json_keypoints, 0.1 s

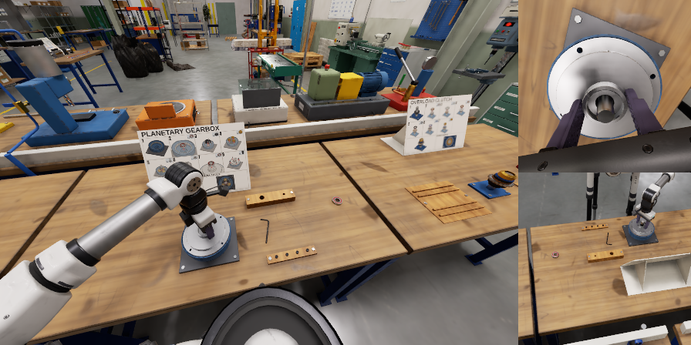R 506 229 96, -1 -1 -100, -59 -81 1, 54. Base. Camera 252 13 605, 72 12 -68, 16 -99 0
{"arm": {"points": [506.9, 229.7, 216.3, 527.7, 258.3, 95.9, 484.3, 198.9, 96.7]}, "base": [0.0, 0.0, 0.000]}

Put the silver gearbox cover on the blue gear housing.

{"arm": {"points": [507.0, 228.6, 214.8, 532.3, 263.4, 94.3, 480.1, 191.9, 95.3]}, "base": [0.1, 0.1, 0.000]}
